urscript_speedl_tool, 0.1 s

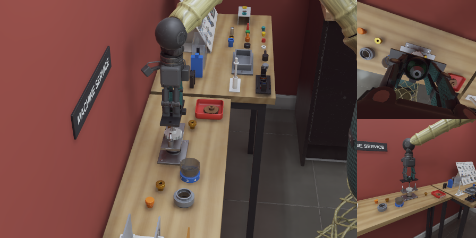R -24 826 1292, 0 100 1, 13 -1 99, 53. Camera 1002, 0 56 83, 100 1 0

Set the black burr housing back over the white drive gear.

speedl(in_tool([0.002, 0.003, 0.017, 0.00, 0.00, 0.00]), a=5)
rq_move(154)
